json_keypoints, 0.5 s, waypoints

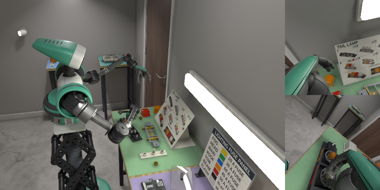R 392 60 52, -2 0 -100, 4 100 0, 15, tips 14 32 123, 24 63 125, 6 62 124, -10 43 56, -22 42 50. L 551 218 317, 2 -46 -89, -100 -4 0, 69, tips 15 -5 124, 24 -89 126, 6 -89 126, -10 -40 66, -21 -39 60. Base. Camera 10 -1458 1124, 27 84 -46, 96 -29 2
{"right": {"points": [394.4, 59.8, 172.5, 391.0, 42.5, 52.5, 392.3, 77.5, 52.5], "thumb": [14.2, 32.4, 123.5], "index": [24.1, 62.5, 124.5], "middle": [5.5, 62.3, 124.1], "ring": [-10.0, 43.0, 56.1], "little": [-22.0, 41.8, 50.4]}, "left": {"points": [549.2, 272.9, 423.9, 506.7, 216.5, 317.2, 595.3, 219.9, 317.0], "thumb": [14.7, -5.0, 124.4], "index": [23.8, -88.7, 125.6], "middle": [6.4, -88.7, 125.5], "ring": [-9.6, -39.9, 66.1], "little": [-20.9, -38.7, 59.8]}, "base": [0.0, 0.0, 0.000]}

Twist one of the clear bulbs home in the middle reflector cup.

{"right": {"points": [393.4, 57.9, 168.5, 383.2, 52.9, 48.6, 398.8, 66.1, 48.5], "thumb": [15.5, 55.4, 115.1], "index": [22.2, 50.8, 120.7], "middle": [5.2, 51.8, 119.7], "ring": [-10.1, 43.4, 56.1], "little": [-21.5, 41.4, 50.7]}, "left": {"points": [549.8, 273.4, 423.5, 507.3, 217.0, 316.8, 595.8, 220.4, 316.5], "thumb": [14.7, -5.3, 124.4], "index": [24.1, -89.2, 125.5], "middle": [6.6, -89.1, 125.5], "ring": [-9.6, -39.9, 65.5], "little": [-20.7, -38.6, 59.8]}, "base": [0.0, 0.1, 0.000]}
